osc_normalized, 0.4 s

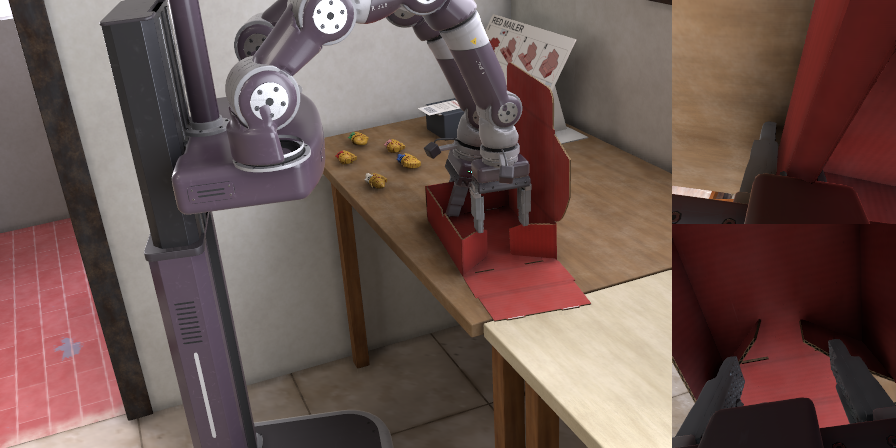R 463 -98 84, 0 0 -100, 100 5 0, 76. L 412 124 20, -31 4 -95, 6 -100 -6, 15. Base. Camera 123 -1425 754, 2 90 -43, 99 -8 -11

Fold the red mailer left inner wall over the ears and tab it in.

[0.002, -0.002, -0.001, 0.000, 0.000, 0.000, -0.61, 0.003, 0.000, 0.104, 0.000, 0.000, 0.000, 0.86, 0.000, 0.000, 0.000]
